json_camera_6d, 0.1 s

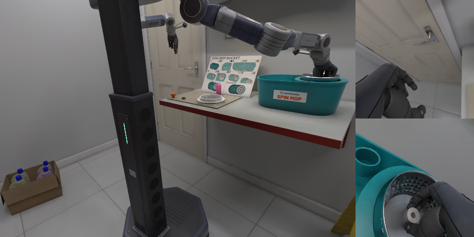R 698 -162 926, 7 93 37, 87 -24 43, 21, tips 16 27 124, 26 62 126, 8 62 125, -10 43 56, -22 42 51. L -14 -505 1417, 7 93 35, -12 36 -93, 20, tips 15 -23 124, 15 -71 125, 6 -43 74, -10 -40 66, -21 -39 60. Base. Camera 1203, -6 -94 -35
{"right": {"position": [0.698, -0.162, 0.926], "rotation": [-0.491, -0.288, 0.822, 0.868, -0.242, 0.433], "gripper": 0.021, "thumb": [0.016, 0.027, 0.124], "index": [0.026, 0.062, 0.126], "middle": [0.008, 0.062, 0.125], "ring": [-0.010, 0.043, 0.056], "little": [-0.022, 0.042, 0.051]}, "left": {"position": [-0.014, -0.505, 1.417], "rotation": [0.990, -0.018, -0.140, -0.125, 0.358, -0.925], "gripper": 0.020, "thumb": [0.015, -0.023, 0.124], "index": [0.015, -0.071, 0.125], "middle": [0.006, -0.043, 0.074], "ring": [-0.010, -0.040, 0.066], "little": [-0.021, -0.039, 0.060]}, "base": [0.000, 0.000, 0.000]}

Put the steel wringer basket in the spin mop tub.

{"right": {"position": [0.699, -0.139, 0.935], "rotation": [-0.490, -0.288, 0.823, 0.868, -0.242, 0.433], "gripper": 0.006, "thumb": [0.020, 0.062, 0.109], "index": [0.021, 0.043, 0.119], "middle": [0.006, 0.046, 0.117], "ring": [-0.010, 0.043, 0.056], "little": [-0.021, 0.042, 0.051]}, "left": {"position": [-0.014, -0.505, 1.417], "rotation": [0.990, -0.019, -0.141, -0.125, 0.357, -0.926], "gripper": 0.020, "thumb": [0.016, -0.023, 0.124], "index": [0.015, -0.071, 0.125], "middle": [0.006, -0.043, 0.073], "ring": [-0.010, -0.040, 0.066], "little": [-0.022, -0.039, 0.059]}, "base": [0.000, 0.000, 0.000]}
